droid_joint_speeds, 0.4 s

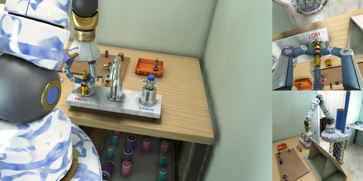R joints 14 26 18 122 -14 34 -31, 445 10 931, 0 0 -100, 71 70 0, 19, tips 0 -19 132, 15 8 132, -15 8 132. Torso joints 582. Base. Camera -282 -191 1372, 85 4 -52, 11 -99 10

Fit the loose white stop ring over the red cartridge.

[-0.02, 0.05, -0.02, 0.00, -0.03, -0.05, 0.02, 0.97, 0.000, 0.000, 0.000, 0.000, 0.000, 0.000, 0.000, 0.000, 0.000, 0.000, 0.000, 0.000, 0.000]
